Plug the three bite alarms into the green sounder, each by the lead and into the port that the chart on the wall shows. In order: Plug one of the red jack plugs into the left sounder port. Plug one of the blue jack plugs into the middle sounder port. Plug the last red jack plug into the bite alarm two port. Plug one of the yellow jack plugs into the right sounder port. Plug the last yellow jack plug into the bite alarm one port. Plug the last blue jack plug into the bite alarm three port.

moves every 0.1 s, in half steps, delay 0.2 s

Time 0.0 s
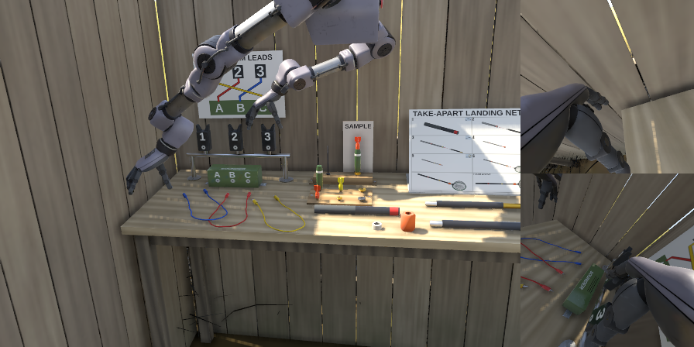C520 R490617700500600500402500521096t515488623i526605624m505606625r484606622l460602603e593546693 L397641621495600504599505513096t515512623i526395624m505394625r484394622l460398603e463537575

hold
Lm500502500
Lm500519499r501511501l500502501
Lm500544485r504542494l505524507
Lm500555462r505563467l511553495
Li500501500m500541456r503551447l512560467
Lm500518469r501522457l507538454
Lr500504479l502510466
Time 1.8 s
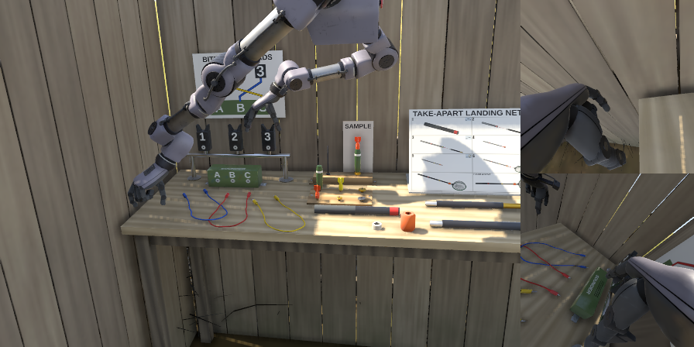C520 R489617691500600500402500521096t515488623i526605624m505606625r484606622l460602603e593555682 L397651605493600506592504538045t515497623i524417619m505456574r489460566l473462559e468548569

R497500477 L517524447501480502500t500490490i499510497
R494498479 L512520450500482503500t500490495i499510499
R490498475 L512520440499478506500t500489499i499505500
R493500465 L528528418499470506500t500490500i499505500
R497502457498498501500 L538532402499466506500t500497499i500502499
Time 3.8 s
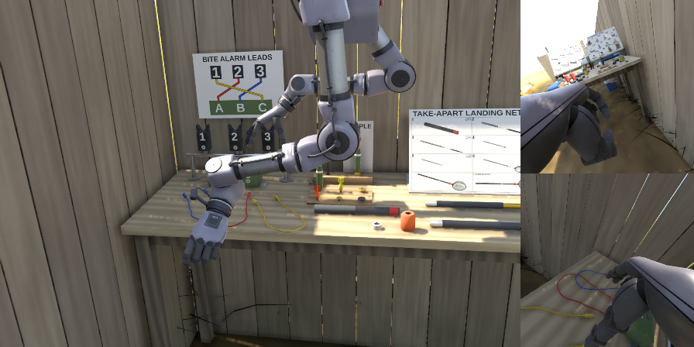C520 R492621650490597477401492507096t515488623i526605624m505606625r484606622l460602603e597567637 L445653516467593483512522597009t515471609i522437609m505457574r489460566l473462560e534581526

R516498465488498507500 L573438451498484514500
R515496463487500510500 L571432455498484514500
R516496465487500510500 L572428462498484514500
R516494468489502509500 L571424468498486514500
R515492471489502509500 L569422475501488514500
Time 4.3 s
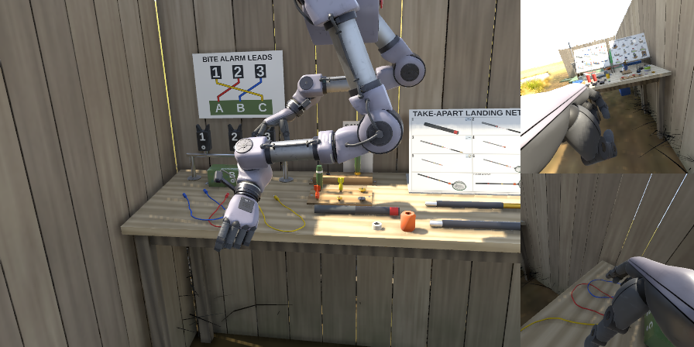C520 R496620640483592465402484506096t515488623i526605624m505606625r484606622l460602603e603562632 L465635502458587475493524597009t515471609i522437610m505457574r489460566l473462560e555574513

R515492471489504511500 L567420479503488513500
R514492476490504510500 L557430486501490512500
R509494483494504505500 L539446492502492509500
R504496492497502502500 L520470497
hold
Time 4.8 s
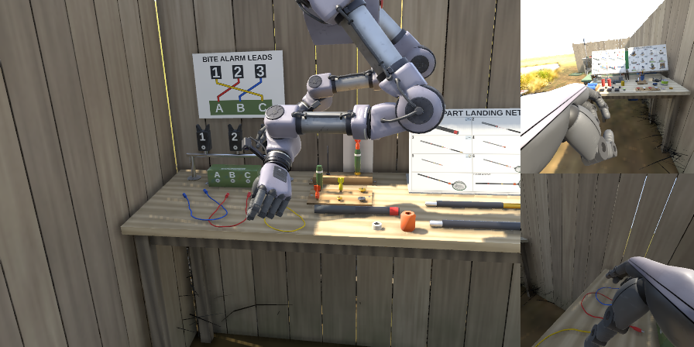C520 R500618632474587458403476511096t515488623i526605624m505606625r484606622l460602603e608556627 L482615496450582472480521596009t515471609i522437610m505457574r489460566l473462560e572561502

hold
L498500501
hold
B500500498
B499500494
B498500488
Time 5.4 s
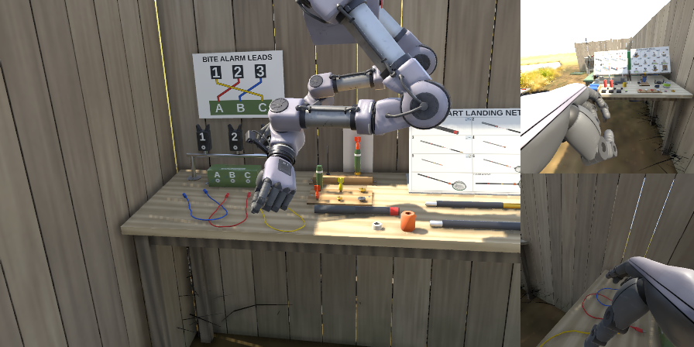C520 R500617632473586457404475512096t515488623i526605624m505606625r484606622l460602603e609555626 L484612496450582471478520595009t515471609i522437610m505457574r489460566l473462560e574559500

B498500481
B497499474
B497499469
B496499463
B495500457
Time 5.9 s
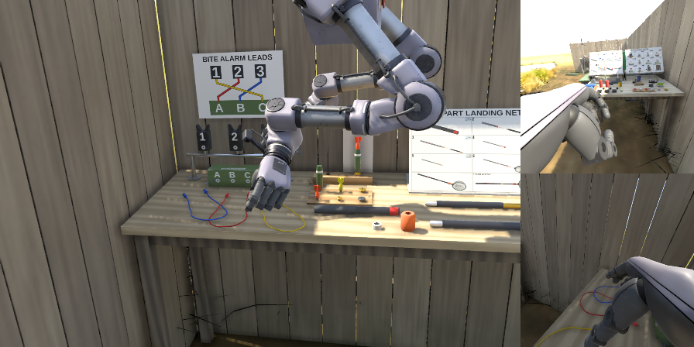C520 R504617634470586459405475517096t515488623i526605624m505606625r484606622l460602603e612555622 L479612499448582474484521597009t515471609i522437610m505457574r489460566l473462560e571559498

B494500452
B494499447
B494499443
B493499438
B492499432
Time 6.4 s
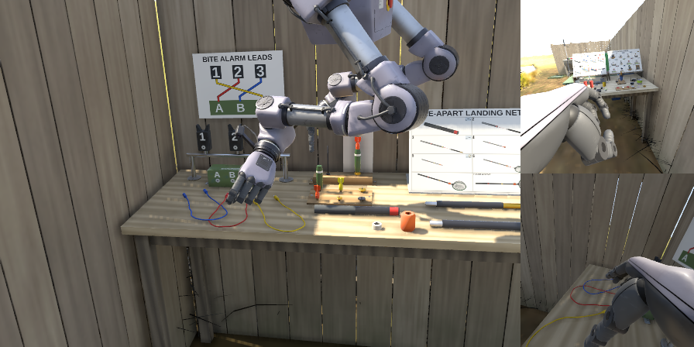C520 R515617639465586463408475531096t515488623i526605624m505606625r484606622l460602603e621555610 L470612510445582482498521598009t515471609i522437610m505457574r489460566l473462560e559559495

B492499430
B491499427
B491499422
B491499422
B491499421
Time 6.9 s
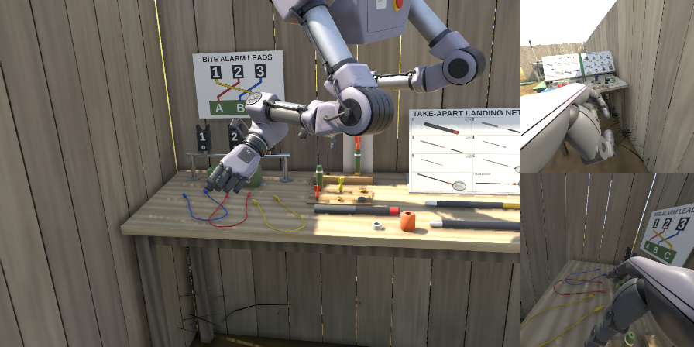C520 R534617645457586473419475553096t515488623i526605624m505606625r484606622l460602603e630555590 L459612530442582496523521595009t515471609i522437610m505457574r489460566l473462560e540559494

B490499418
B490499417
B490499415
B491499416
B491499417
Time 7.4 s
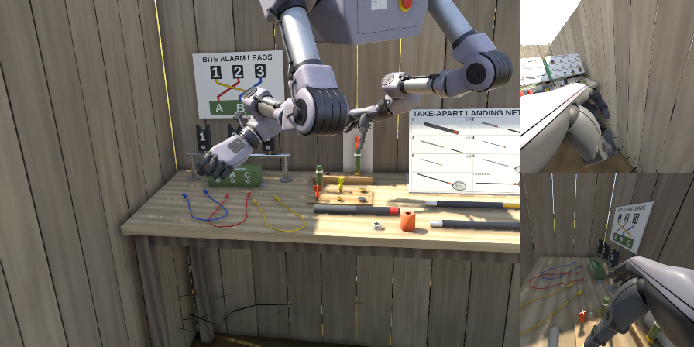C520 R561617644450586489441475577096t515488623i526605624m505606625r484606622l460602603e633555563 L452612561444582515553521582009t515471609i522437610m505457574r489460566l473462560e518559499

B490499418
B490499418
B491499420
B491499422
B491499426
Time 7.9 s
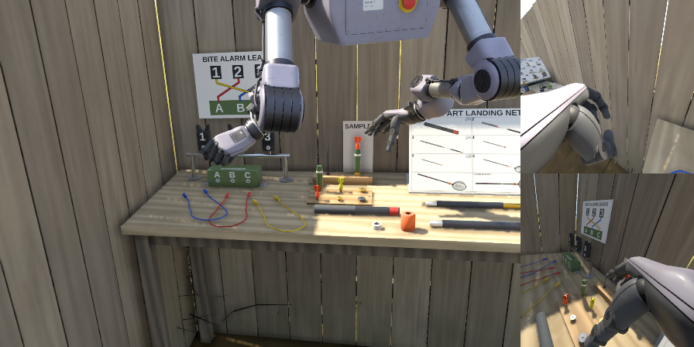C520 R585617635449586505468476592096t515488623i526605624m505606625r484606622l460602603e627555535 L455612591452582532576521561009t515471609i522437610m505457574r489460566l473462560e499559511

B492499428
B492500430
B493500435
L499500498 B493499440
B493499444
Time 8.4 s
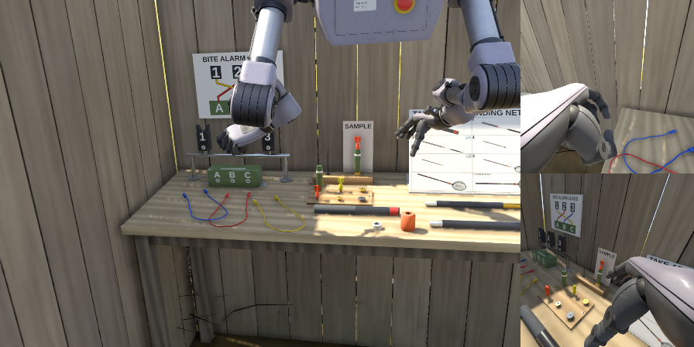C520 R602617622453586520495475597096t515488623i526605624m505606625r484606622l460602603e615555514 L466612616463582544590521537009t515471609i522437610m505457574r489460566l473462560e485559527

B494499449
B495499454
B496499459
B496499465
B497500472
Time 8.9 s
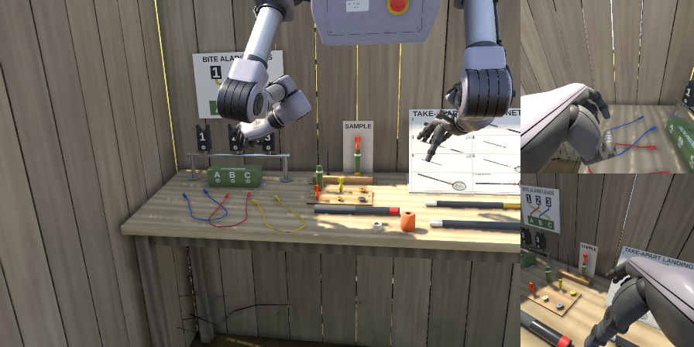C520 R612617609458586529515475596096t515488623i526605624m505606625r484606622l460602603e603555501 L477612631473582551596521518009t515471609i522437610m505457574r489460566l473462560e478559540

B497500479
B498500485
B499500490
hold
hold
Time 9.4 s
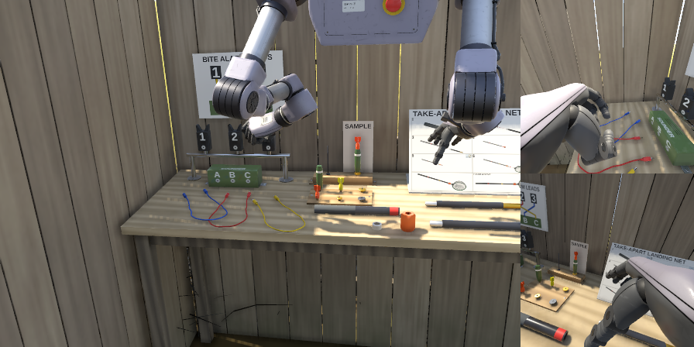C520 R616617602461586533525475594096t515488623i526605624m505606625r484606622l460602603e596555495 L484612637478582553598521508009t515471609i522437610m505457574r489460566l473462560e476559547

hold
hold
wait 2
L498498507506500501500
L494494515512500503500
L490490523518502504500
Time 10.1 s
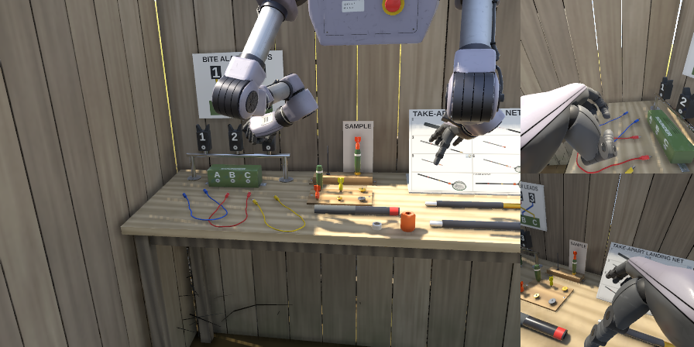C520 R617617602461586533525476594096t515488623i526605624m505606625r484606622l460602603e596555495 L484612638479581554598520508009t515471609i522437610m505457574r489460566l473462560e475559547

L487486533526504505500
L485480542534506504500
L487474548541508504500
L489468554546514505500
L496464556549518505500
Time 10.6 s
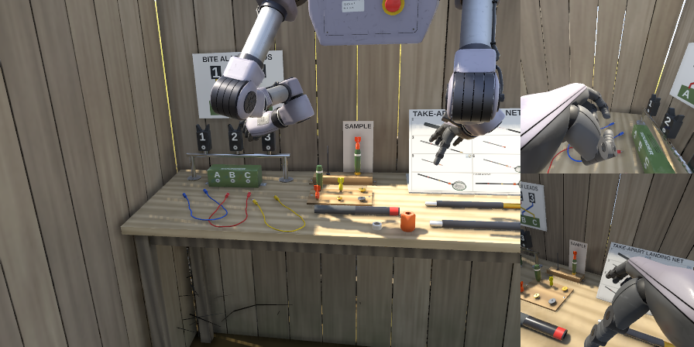C520 R617617602461586533525475594096t515488623i526605624m505606625r484606622l460602603e596555495 L481607647478565572597522509009t515471609i522437610m505457574r489460566l473462560e474559548

L502460559550524502500
L512458559552532498500
L521460557550540497500
L535464552546548495500
L544472544538554493500
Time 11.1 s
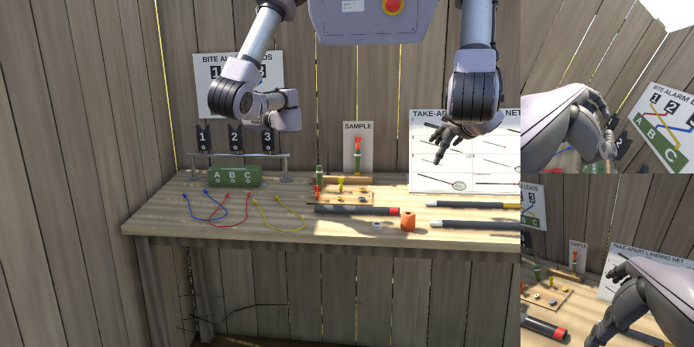C520 R617617602461586533525475594096t515488623i526605624m505606625r484606622l460602603e596555495 L483595664498525597598521497009t515471609i522437610m505457574r489460566l473462560e472559551

L554486537527560492500
L560500529517566489500
L563516520504566489500
L561536511488564491500
L552556502474560492500
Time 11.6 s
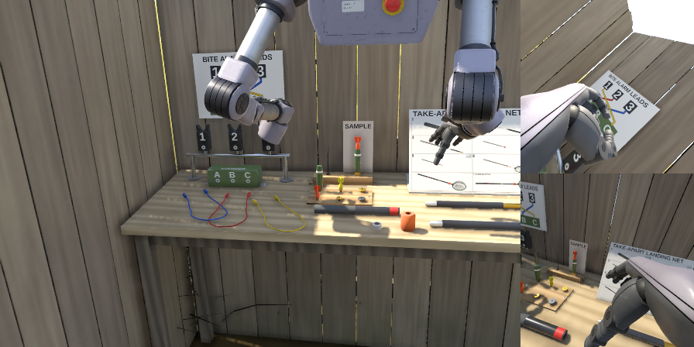C520 R617617602461586533525475594096t515488623i526605624m505606625r484606622l460602603e595555495 L497590674545497589588519456009t515471609i522437610m505457574r489460566l473462560e470560555

L542572495461554495500
L527586489452544499500
L509600485444534506500e488500517
L488606481439520512500e486500518
L466608478437506516500
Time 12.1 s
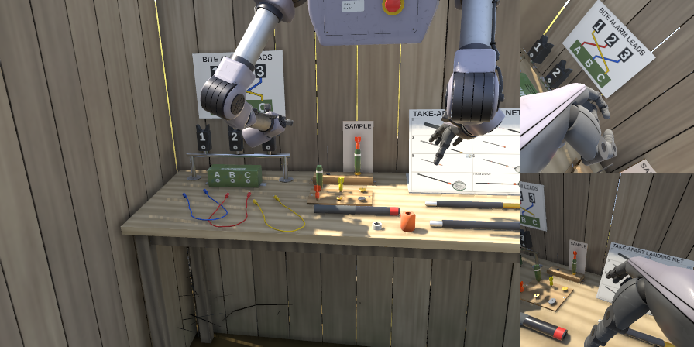C520 R617617602461586533525476594096t515488623i526605624m505606625r484606622l460602603e595555495 L511606673584511553554496416009t515471609i522437610m505457574r489460566l473462560e467561559

L447602480440494521500
L431594483444484526500
L418578485451474528500
L406564486460466531500
L402550487470464533500
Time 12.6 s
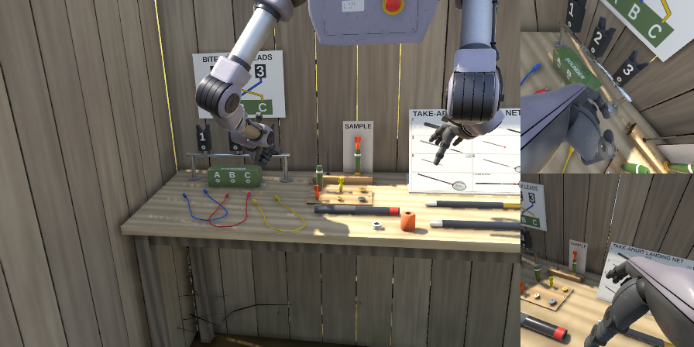C520 R617618602461586533525475594096t515488623i526605624m505606625r484606622l460602603e596555495 L498637667579552533558456431009t515471609i522437610m505457574r489460566l473462560e464560564

L403534492477462533500
L405522495486462534500
L412508497493464530500
L420500498499466528500
L430492501502472526500
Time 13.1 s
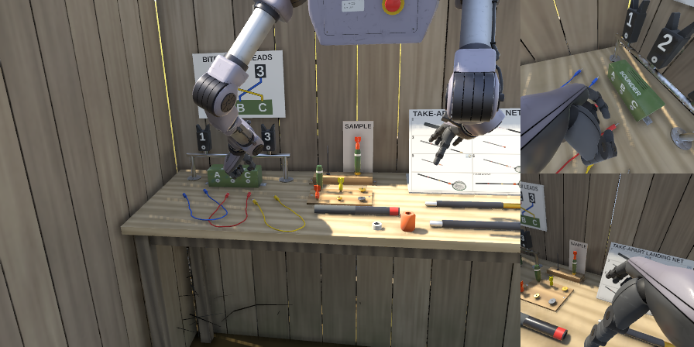C520 R617617602461586533525475594096t515488623i526605624m505606625r484606622l460602603e596555495 L470649664546580540588466467009t515471609i522437610m505457574r489460566l473462560e461560568

L443488501504476522500
L456488501505480519500
L467490500504486515500
L479494499505490509500
L487496500504494505500
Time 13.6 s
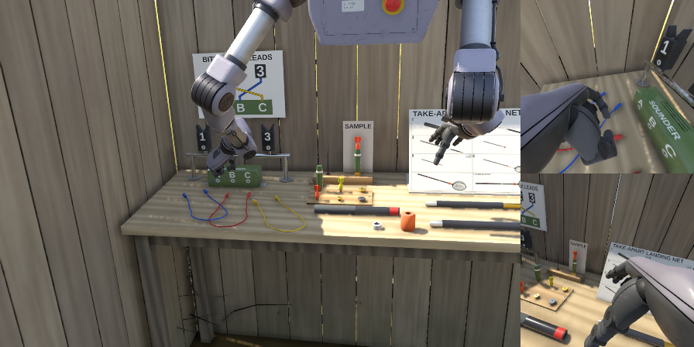C520 R617618602461586533525476594096t515488623i526605624m505606625r484606622l460602603e596555495 L452646665517585549598487488009t515471609i522437610m505457574r489460566l473462560e460560570

hold
hold
hold
hold
R500506500e500508500 L500508500e500508500
R500520500e500522500 L500522500e500522500
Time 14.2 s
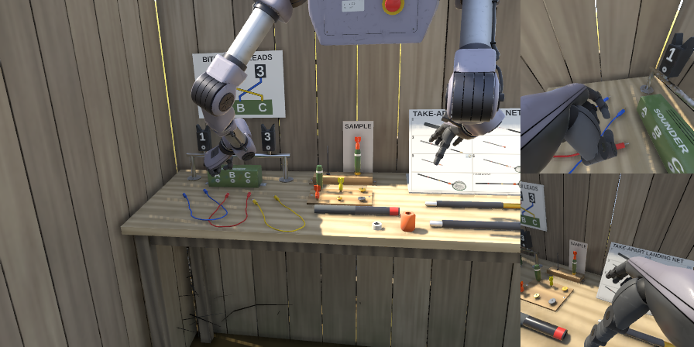C520 R617617602461586533525476594096t515488623i526605624m505606625r484606622l460602603e596555495 L450646665513585552599490492009t515471609i522437610m505457574r489460566l473462560e460560570

R500536500e500536500 L502536499e500536500
R500548500e501542502 L502546499e503544500
R500554500e504546502 L500552500e507550502
R500546500e503542500 L500546500e504546502
R500540500e500540500 L500540500e500542500
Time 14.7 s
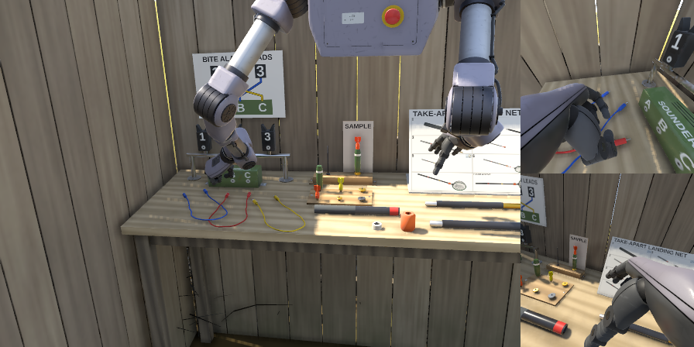C520 R617626602461586533525475594096t515488623i526605624m505606625r484606622l460602603e596562495 L450655665513585552599490492009t515471609i522437610m505457574r489460566l473462560e461567570

R500532500e496538498 L500532500e494536499
Re496526498 L498516501e492522499
hold
R500500500 L500500500
hold
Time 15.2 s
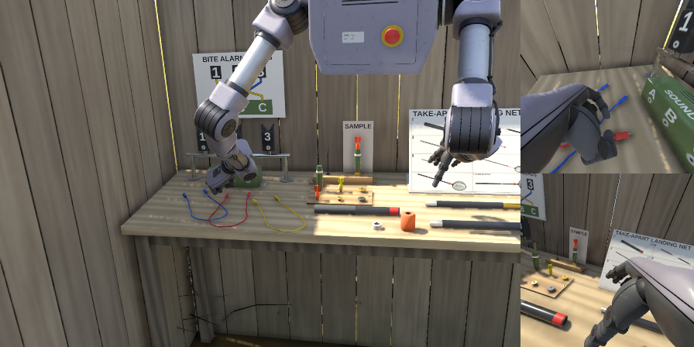C520 R617634602461586533525475594096t515488623i526605624m505606625r484606622l460602603e596572495 L450662665513585552599490492009t515471609i522437610m505457574r489460566l473462560e460577570

hold
R489494516502498506500
R480484536503496513500
R465470560506490521500
R456456574510484525500
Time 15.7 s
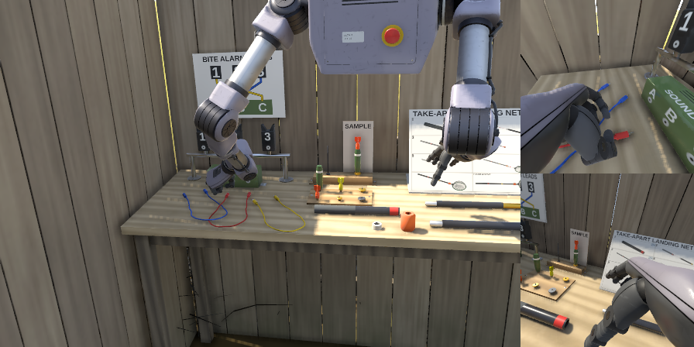C520 R616634603460585533525475594096t515488623i526605624m505606625r484606622l460602603e595573496 L450663665513585552599490492009t515471609i522437610m505457574r489460566l473462560e460577570

R454444578511480527500
R456440574510476525500
R460438563509470521500
R466436551508466517500
R477442536505464509500
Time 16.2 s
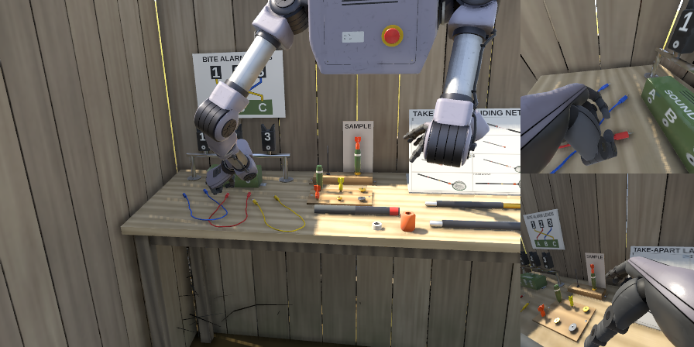C520 R603619623435570530514473595096t515488623i526605624m505606625r484606622l460602603e592584513 L450663665513585552599490492009t515471609i522437610m505457574r489460566l473462560e460577570

R484446525504462502500
R495456514502462496500
R508464504500462493500
R519472495497464487500
R527478492495466484500
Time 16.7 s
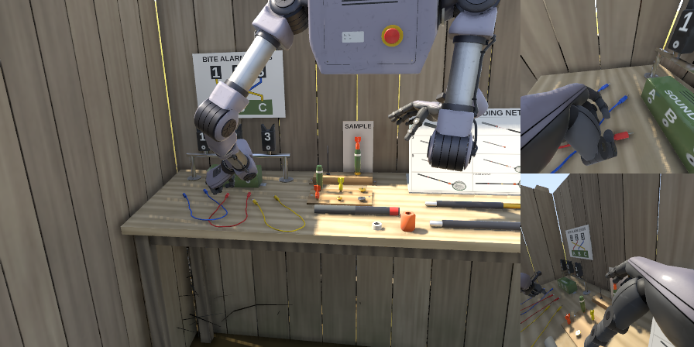C520 R598605630427567508482470594096t515488623i526605624m505606625r484606622l460602603e600594532 L450663665513585552599490492009t515471609i522437610m505457574r489460566l473462560e460577570

R533482487494470482500
R542484485493472478500
R549484482492472473500
R552486482490474475500
R545490486493480481500
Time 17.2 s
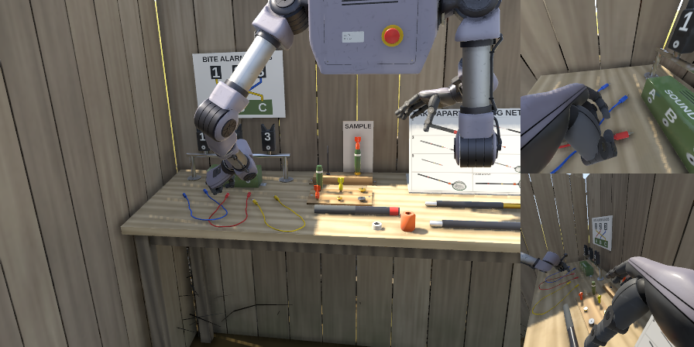C520 R607600626441579484451481585096t515488623i526605624m505606625r484606622l460602603e620598543 L450663665513585552599490492009t515471609i522437610m505457574r489460566l473462560e460577570

R533492490495488486500
R516496495497494492500
R504498499
hold
hold
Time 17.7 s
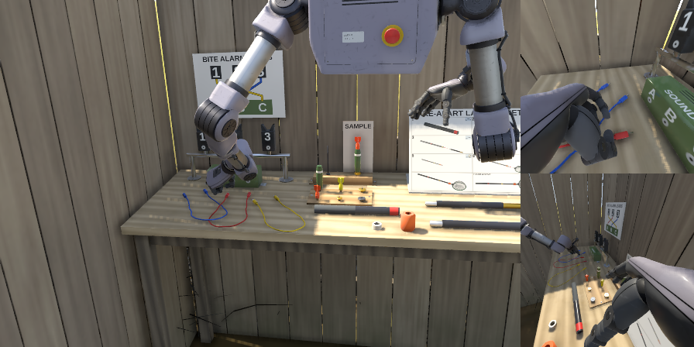C520 R617598622456586473438493578096t515488623i526605624m505606625r484606622l460602603e634597549 L450663665513585552599490492009t515471609i522437610m505457574r489460566l473462560e460577570

L503516508500496500500
L506530518498492501500
L510538523498490501500
L509540521500490500500
L507534515500494500500
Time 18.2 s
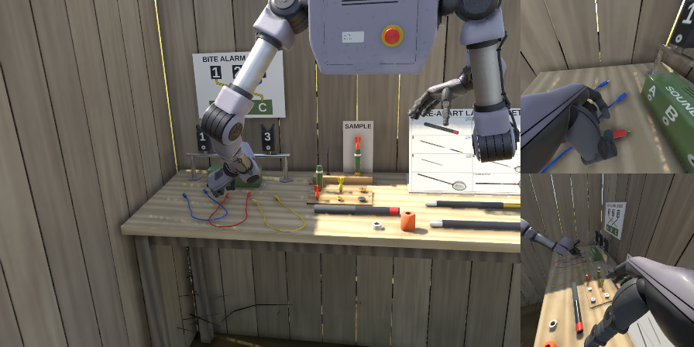C520 R617598622456585473438493578096t515488623i526605624m505606625r484606622l460602603e634597549 L451667667511585552599490495009t515471609i522437610m505457574r489460566l473462560e464580572

L505526509t501497500i500502500
L501522504t500494500i499505500
L501520502
L501514502t500497500i500505500
Li499505500
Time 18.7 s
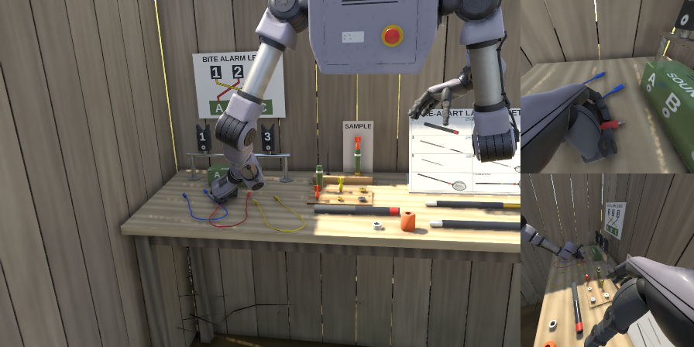C520 R617598622456585473438493578096t515488623i526605624m505606625r484606622l460602603e634597549 L452675670509585552600490499004t516467608i522440610m505457574r489460566l473462559e472587578

Lt499504501
L502512499t499500500i500503499
Lt500495499i500506497m500500497r500500497l500500498
Lt500491497i499508495l500500497
Lm500500497r500500497
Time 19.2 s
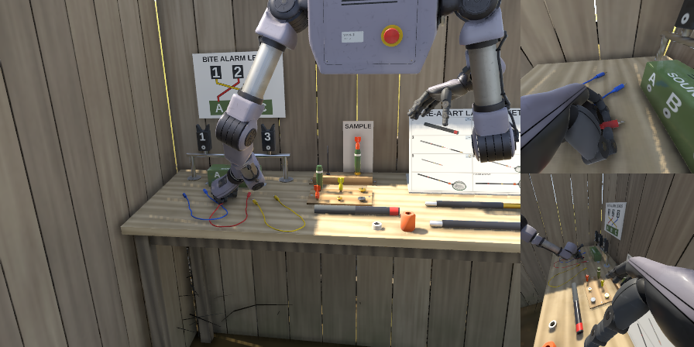C520 R616598622456585473438493578096t515488623i526605624m505606625r484606622l460602603e634597549 L451675671508586551600491499002t516467607i522444609m505456574r489460566l473463559e473587579

Lm500500497r500500497l500500498
Lm500500497l500500498
L503506498502498499500
L500492497m500500497r500500497l500500498
L499472498500498500500
